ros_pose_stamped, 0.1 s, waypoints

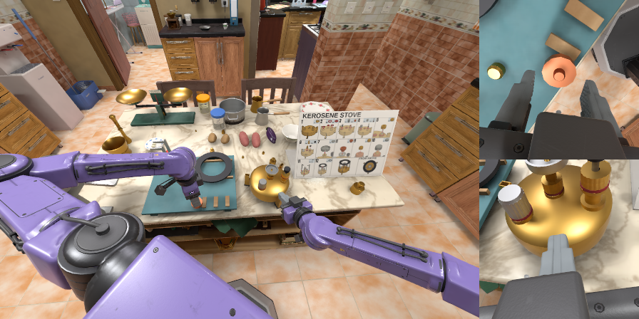R 489 71 94, 56 67 -49, 77 -64 1, 0. L 308 356 107, 0 0 -100, -57 -82 0, 54. Base. Head 31 49. Camera 115 40 701, 56 34 -75, 51 -86 0
right_pose: {position: {x: 0.4895, y: 0.0708, z: 0.0939}, orientation: {x: -0.780, y: -0.369, z: -0.459, w: 0.210}}
right_gripper: {position: 0.0000}
left_pose: {position: {x: 0.3080, y: 0.3563, z: 0.1066}, orientation: {x: 0.954, y: -0.300, z: 0.002, w: 0.000}}
left_gripper: {position: 0.0543}
base: {forward: 0.0000, left: 0.0000, turn_left: 0.000}
head: {pan: 0.541, tilt: 0.855}

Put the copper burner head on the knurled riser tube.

right_pose: {position: {x: 0.4911, y: 0.0716, z: 0.0899}, orientation: {x: -0.782, y: -0.369, z: -0.456, w: 0.208}}
left_pose: {position: {x: 0.3081, y: 0.3562, z: 0.0817}, orientation: {x: 0.954, y: -0.299, z: -0.003, w: 0.001}}
head: {pan: 0.539, tilt: 0.855}
